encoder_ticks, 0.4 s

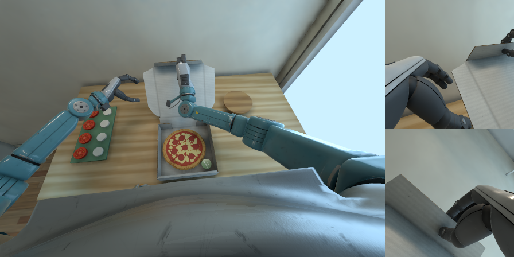R joints 47 3 -72 59 -84 -66 120, 644 -16 1038, 98 -1 -20, 20 -1 98, 2, tips 15 37 123, 21 55 124, 4 54 124. L joints 31 46 -40 89 96 -15 -7, 570 197 969, 29 -69 -66, -90 3 -43, 69, tips 15 -5 124, 21 -88 125, 4 -89 125. Torso joints 377. Base. Camera 110 -7 1415, 47 -5 -88, -11 -99 0
2586,2084,1225,2714,1096,1295,3418,2,15,37,123,21,55,124,4,54,124,2396,2569,1596,3056,3143,1875,1966,69,15,-5,124,21,-88,125,4,-89,125,377,0,0,2048

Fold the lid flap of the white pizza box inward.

2599,2034,1186,2568,1004,1215,3546,0,14,38,123,21,54,124,4,53,123,2282,2355,1905,2970,3321,1661,1260,69,15,-4,124,21,-88,125,4,-89,125,377,0,0,2048
